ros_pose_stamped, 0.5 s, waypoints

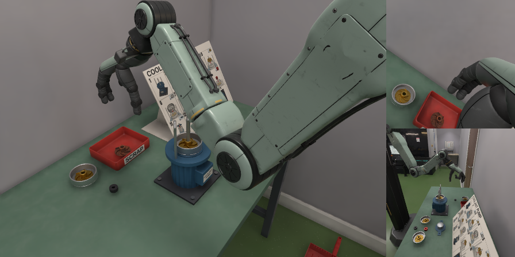R 656 -71 288, -2 2 -100, 100 7 -2, 95, tips 19 0 149, 31 113 150, 9 114 150, -13 48 80. Camera 85 327 678, 51 -63 -58, -77 -63 1
pose: {position: {x: 0.6558, y: -0.0709, z: 0.2881}, orientation: {x: -0.683, y: -0.730, z: -0.002, w: 0.015}}
gripper: {position: 0.0945}
thumb: {thumb_x: 0.0195, thumb_y: -0.0003, thumb_z: 0.1489}
index: {index_x: 0.0305, index_y: 0.1130, index_z: 0.1496}
middle: {middle_x: 0.0085, middle_y: 0.1136, middle_z: 0.1499}
ring: {ring_x: -0.0130, ring_y: 0.0484, ring_z: 0.0800}

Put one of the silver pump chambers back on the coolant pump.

pose: {position: {x: 0.7450, y: 0.0031, z: 0.2157}, orientation: {x: -0.683, y: -0.730, z: -0.005, w: 0.007}}
gripper: {position: 0.0948}
thumb: {thumb_x: 0.0197, thumb_y: -0.0006, thumb_z: 0.1488}
index: {index_x: 0.0307, index_y: 0.1131, index_z: 0.1495}
middle: {middle_x: 0.0089, middle_y: 0.1141, middle_z: 0.1499}
ring: {ring_x: -0.0130, ring_y: 0.0484, ring_z: 0.0803}
